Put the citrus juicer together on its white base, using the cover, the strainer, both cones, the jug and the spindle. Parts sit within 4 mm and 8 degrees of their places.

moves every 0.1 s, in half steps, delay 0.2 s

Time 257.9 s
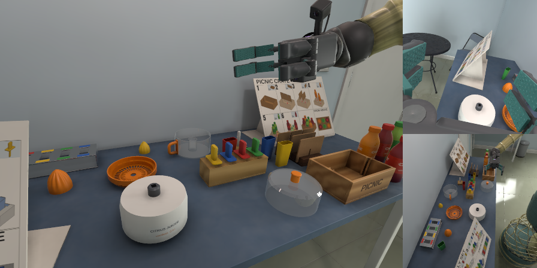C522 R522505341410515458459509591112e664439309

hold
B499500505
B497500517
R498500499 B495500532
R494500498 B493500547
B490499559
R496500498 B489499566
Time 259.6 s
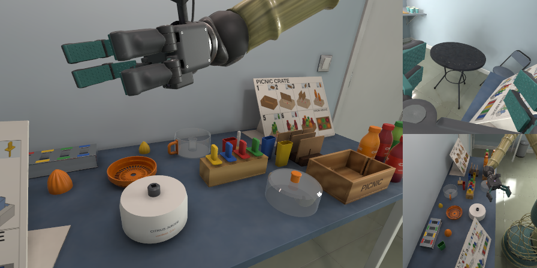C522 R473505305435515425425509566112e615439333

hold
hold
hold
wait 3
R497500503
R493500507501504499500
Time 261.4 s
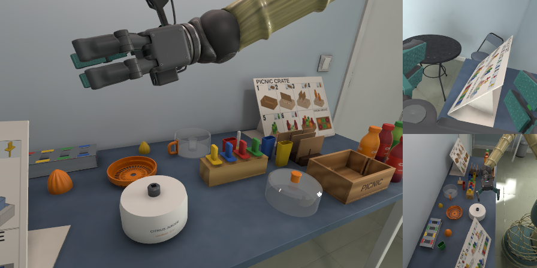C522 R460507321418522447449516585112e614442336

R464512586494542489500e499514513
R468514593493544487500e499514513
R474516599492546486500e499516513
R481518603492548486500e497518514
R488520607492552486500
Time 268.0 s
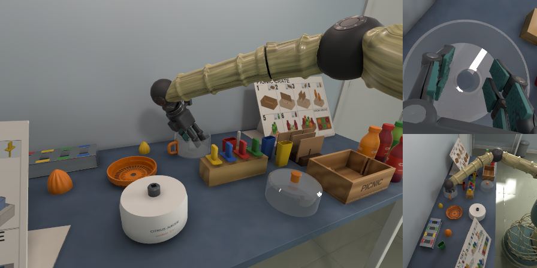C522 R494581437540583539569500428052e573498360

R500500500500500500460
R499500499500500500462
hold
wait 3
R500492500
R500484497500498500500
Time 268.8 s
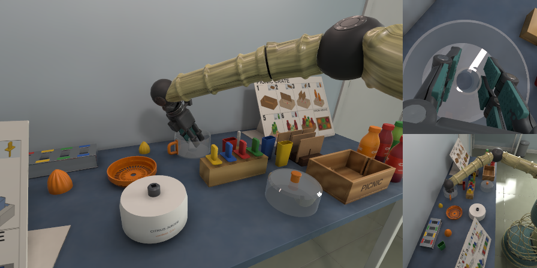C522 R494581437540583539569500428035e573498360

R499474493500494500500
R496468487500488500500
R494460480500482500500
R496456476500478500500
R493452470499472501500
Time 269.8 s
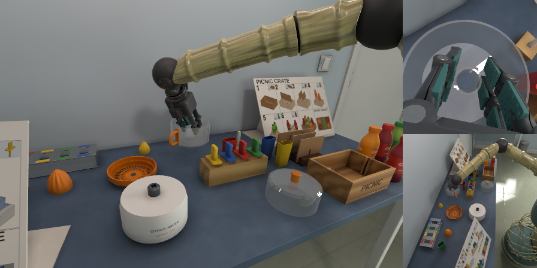C522 R492563426524583551591500458035e586483358

R490456459500464500500
R490456459500462500500
R489456460497462500500
R490456462497462500500
R490458462500462500500
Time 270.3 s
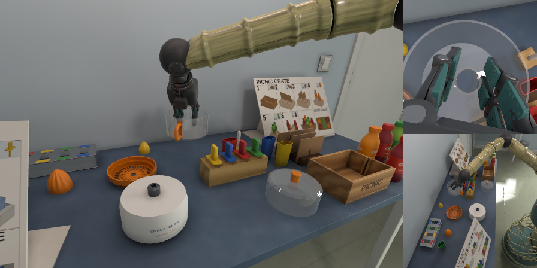C522 R489552415505583556600500492035e599476357

R489456460500462500500
R489456460499462501500
R490458459499462501500
R490458459499462501500
R490458459499462499500
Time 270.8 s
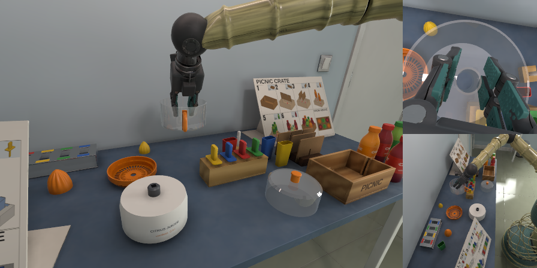C522 R486540404485583554596500528035e611471354

R489462460499462499500
R488468459499462501500
R490478459499462501500
R492484460499462501500
R490496459500462500500
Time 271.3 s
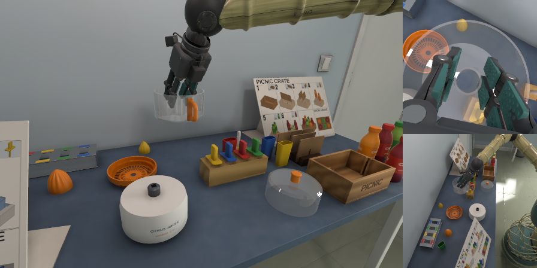C522 R484530393467583545580500560035e621469353

R489504460500462500500e521526507
R489512457497462500500e518532510
R492518460497462500500e518532510
R492518460500462500500e515532510
R489520457500462500500
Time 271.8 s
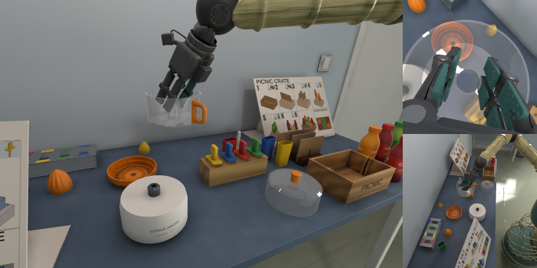C522 R481531381453583530554500584035e627475354

R489520458499462501500
R490520459497462500500
R493518459499462499500
R492518458500462500500
R489518458499462501500
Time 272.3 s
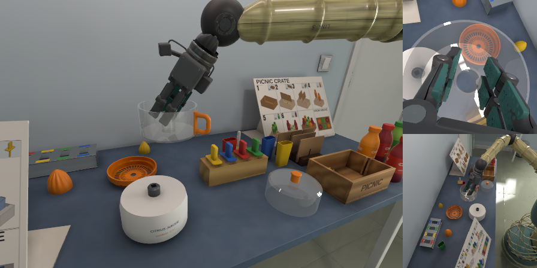C522 R479536370446583511520500598035e630483357

R490520459497462500500
R492518458500462500500
R492518458500462500500
R492516458500462500500
R492520458499462499500
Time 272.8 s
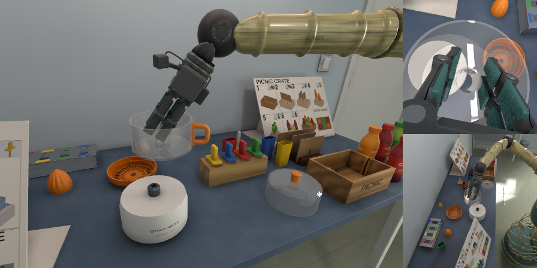C522 R477541359445583492485499599035e629491360

R490522459497464500500
R492522463499464501500
R493524467500468500500
R496528470500474500500
R496528476500482500500
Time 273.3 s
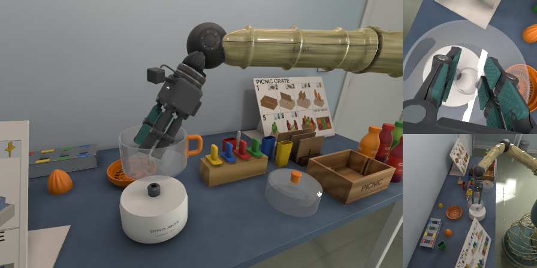C522 R475547348451583474452499588035e624500363

R497524483500486500500
R499518490
R499514496500496500500
hold
R500502500
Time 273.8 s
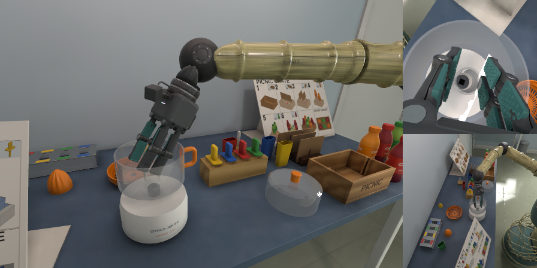C522 R474554344455583467440499580035e620505364

hold
hold
R501500499500502500500
R503504500501504499500
R503506500501504499500
R500508500
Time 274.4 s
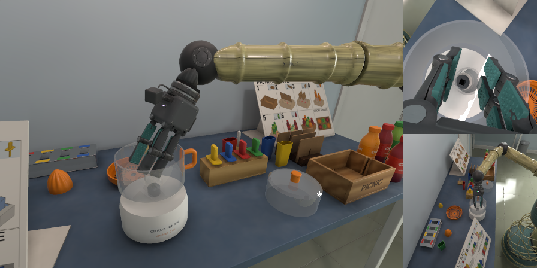C522 R474555343455583467440499580035e620506364

R500510500500502500500
R500510500
R500508500
R500508500
R500510500
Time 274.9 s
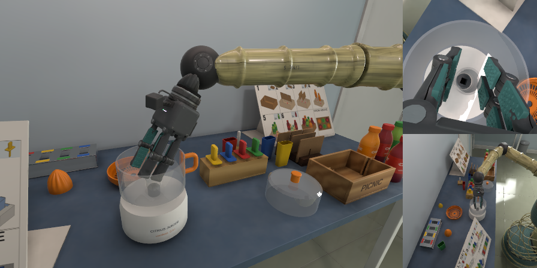C522 R474557344455583468442499581035e621506364

R500510500
R500510500
R500508500
R500508500
R500508500
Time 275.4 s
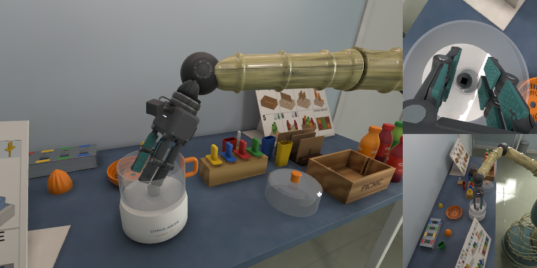C522 R474560344455583468442499582035e621507364

R499510499
R499510499
R500510500
R501508499
R501506499
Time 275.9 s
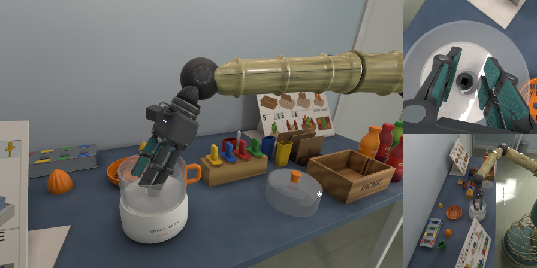C522 R474563344455583469442499581034e620509365

hold
hold
hold
R499500499500496500500
R499500499500490500500
R500500500500486500500
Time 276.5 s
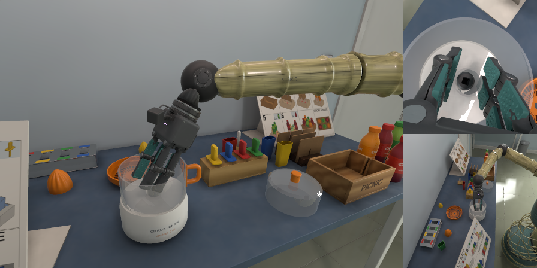C522 R474564344455583468442499581034e621509365

R501500499500486500500
R500498497500488500500
R499498499500490500500
R500500500500494500500
hold
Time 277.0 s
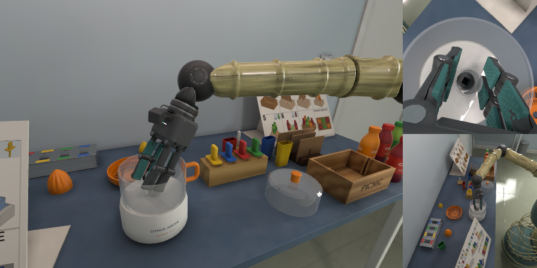C522 R475564343459583463433499574034e619511365

hold
hold
R499500499500500500517
hold
hold
hold
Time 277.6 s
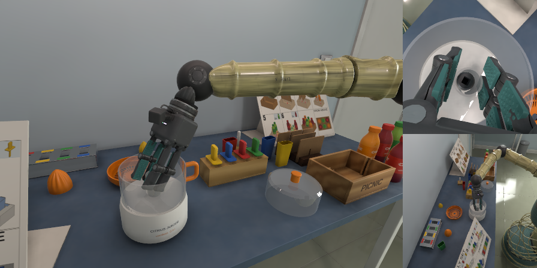C522 R475564343459583463432499573038e618512365

hold
hold
R500490500
R500480500
R500464500
R503452503500502500500
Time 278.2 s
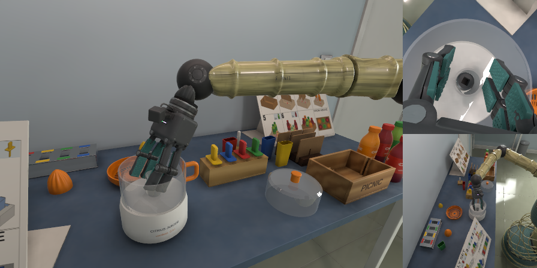C522 R475563343459583463432499573052e618511365

R507446513500506500500e510480496
R513442521500512500500e520480494
R521444533500518500500
R529448544500522500500
R536458554499528499500
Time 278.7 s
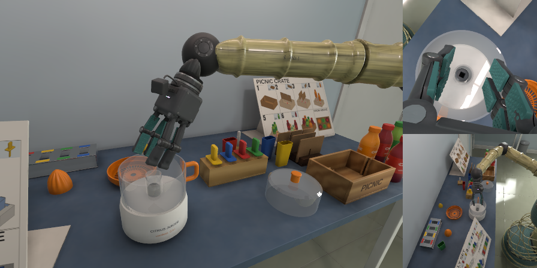C522 R477549347457583465437499577052e621506364

R541470564499534499500
R543478570501538499500
R546480572503538500500
R548480571500538500500
R546480572500538500500
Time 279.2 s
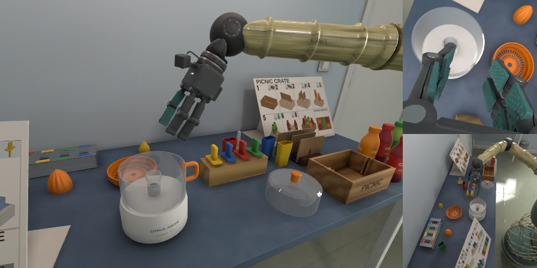C522 R487540364449583480463500593052e634500360

R546480575501540499500
R546482572501540499497
R548488571501538499500
R548494574501538499500
R548502574500540500500
